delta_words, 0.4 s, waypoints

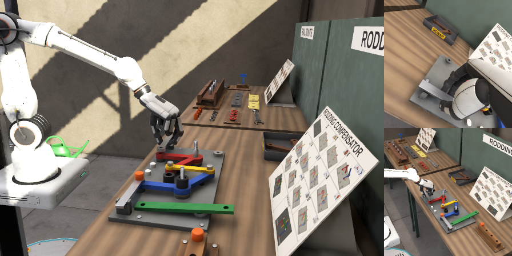R -92 421 1132, -1 100 0, 98 1 -20, 18, tips 21 46 176, 34 85 178, 9 86 177, -14 60 80, -31 59 72. Base. Camera 1341, 1 31 95, 100 -2 0

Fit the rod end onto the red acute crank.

R left 1 down 5 ccw 1 close 15t504530489i498484494m499487494r500500500l501500500
